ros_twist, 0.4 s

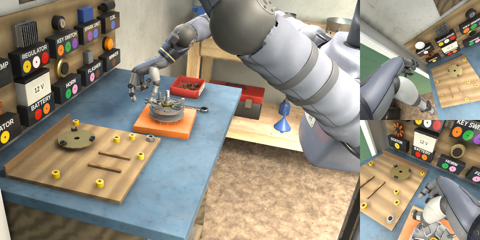R 583 -99 111, -2 44 -90, 100 4 -1, 18, tips 15 24 124, 15 70 126, 6 43 74, -10 40 66, -21 39 60. L 579 119 443, 0 0 -100, -100 -9 0, 96, tips 15 12 123, 21 -106 124, 4 -106 125, -13 -107 122, -28 -104 102. Base. Camera 331 877 570, 12 -88 -46, -98 -17 6

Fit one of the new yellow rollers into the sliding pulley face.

right_twist: {linear: {x: 0.029, y: 0.129, z: -0.132}, angular: {x: 0.27, y: 0.03, z: 0.48}}
right_gripper: {position: 0.018}
right_thumb: {thumb_x: 0.000, thumb_y: 0.000, thumb_z: 0.000}
right_index: {index_x: 0.000, index_y: 0.000, index_z: 0.000}
right_middle: {middle_x: 0.000, middle_y: 0.000, middle_z: 0.000}
right_ring: {ring_x: 0.000, ring_y: 0.000, ring_z: 0.000}
right_little: {little_x: 0.000, little_y: 0.000, little_z: 0.000}
left_twist: {linear: {x: 0.000, y: 0.000, z: 0.000}, angular: {x: 0.00, y: 0.00, z: 0.00}}
left_gripper: {position: 0.096}
left_thumb: {thumb_x: 0.000, thumb_y: 0.000, thumb_z: 0.000}
left_index: {index_x: 0.000, index_y: 0.000, index_z: 0.000}
left_middle: {middle_x: 0.000, middle_y: 0.000, middle_z: 0.000}
left_ring: {ring_x: 0.000, ring_y: 0.000, ring_z: 0.000}
left_little: {little_x: 0.000, little_y: 0.000, little_z: 0.000}
cmd_vel: {linear: {x: 0.000, y: 0.000}, angular: {z: 0.000}}
